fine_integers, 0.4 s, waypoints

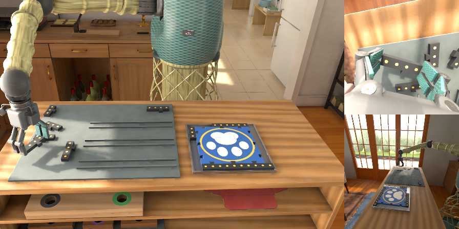R 852 -541 62, 0 0 -100, -94 35 0, 94. Base. Camera 1680 -42 725, -85 -2 -53, -3 100 2
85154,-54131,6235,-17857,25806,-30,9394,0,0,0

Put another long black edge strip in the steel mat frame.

80006,-40162,7927,-14347,27902,-17,8520,6,0,4
